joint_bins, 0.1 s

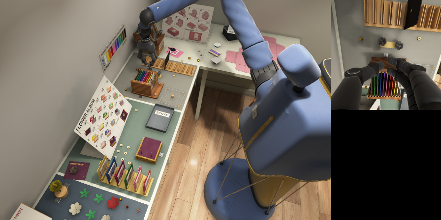R joints -32 130 19 100 -66 30 -37, 699 -580 152, -3 1 -100, -95 32 3, 7, tips 0 -16 177, 15 14 178, -15 14 178. Torso joints 547. Base. Camera 626 655 1204, -2 -62 -78, -100 3 1

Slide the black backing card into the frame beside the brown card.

137 122 120 132 125 124 123 11 128 128 128 128 128 128 128 128 128 128 128 128 128
